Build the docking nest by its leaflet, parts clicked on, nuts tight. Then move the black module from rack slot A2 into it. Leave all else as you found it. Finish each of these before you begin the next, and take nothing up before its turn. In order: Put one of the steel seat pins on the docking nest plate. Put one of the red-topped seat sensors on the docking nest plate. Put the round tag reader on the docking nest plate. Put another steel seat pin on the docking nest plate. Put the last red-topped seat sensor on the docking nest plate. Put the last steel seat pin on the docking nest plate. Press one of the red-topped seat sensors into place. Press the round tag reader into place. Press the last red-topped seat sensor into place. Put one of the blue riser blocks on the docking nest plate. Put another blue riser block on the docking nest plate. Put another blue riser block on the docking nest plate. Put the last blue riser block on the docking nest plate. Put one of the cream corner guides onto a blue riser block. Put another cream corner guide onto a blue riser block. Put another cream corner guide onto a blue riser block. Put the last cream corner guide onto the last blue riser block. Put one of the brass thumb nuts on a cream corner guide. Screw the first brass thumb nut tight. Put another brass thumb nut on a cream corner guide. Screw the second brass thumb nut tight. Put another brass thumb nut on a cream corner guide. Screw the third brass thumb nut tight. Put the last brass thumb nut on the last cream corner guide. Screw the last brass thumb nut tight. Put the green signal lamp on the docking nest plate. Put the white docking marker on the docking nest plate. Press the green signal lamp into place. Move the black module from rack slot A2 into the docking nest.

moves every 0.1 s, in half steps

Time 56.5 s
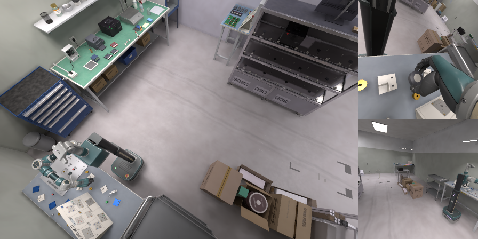C566 R273910256500600499597500525042t515517625i524573626m506574626r490542556l478541551e184855293

R374498535e454486620
R374502532
R374502532
R373502534
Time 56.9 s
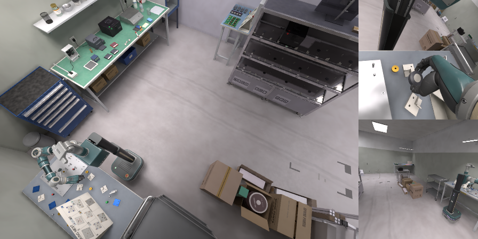C566 R250909262500600499597500525042t515517625i524573626m506574626r490543556l478541551e176853317

R372502535
R372502535e498484589
R373502534e501482576
R373502534e504484568
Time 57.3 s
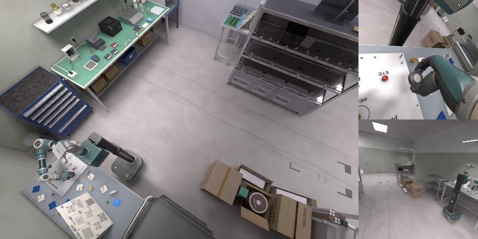C566 R221909270501600499597500525042t515517625i524573626m506574626r490543556l478541551e176850336

R373502534e506490554
R372502535e507494544
R383518532e504496528
R404546526
